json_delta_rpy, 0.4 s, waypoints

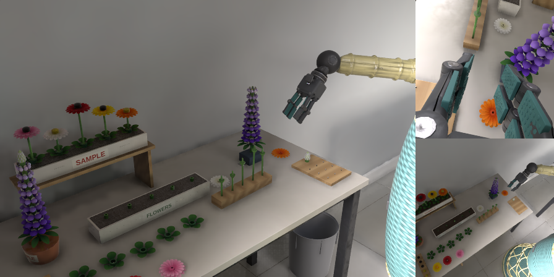R 584 -391 198, 31 64 -70, 90 -44 0, 40. Camera 155 1092 863, 42 -79 -45, -89 -46 -2

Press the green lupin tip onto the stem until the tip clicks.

{"arm": {"position": {"x": -60.1, "y": 0.2, "z": -103.5}, "rotation": {"roll": -0.1, "pitch": 0.3, "yaw": -0.9}}}
